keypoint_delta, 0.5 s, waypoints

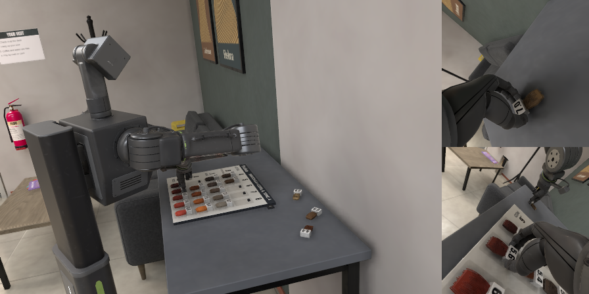R -221 585 1303, 0 100 0, -20 0 98, 22, tips 12 21 104, 20 55 105, 6 56 105, -8 36 47, -18 35 43. L -289 596 1611, 0 100 0, -16 0 -99, 28, tips 13 -18 105, 20 -58 106, 5 -58 105, -8 -34 56, -18 -33 49. Base. Camera 602, -4 31 95, 99 11 0

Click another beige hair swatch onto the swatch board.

R500517500497501514503501485t505530488i498486495m499487495r500499500l501499501 L500497500502501520496501481t502475492i499512497m500512496r500500498l501500498 B500500500
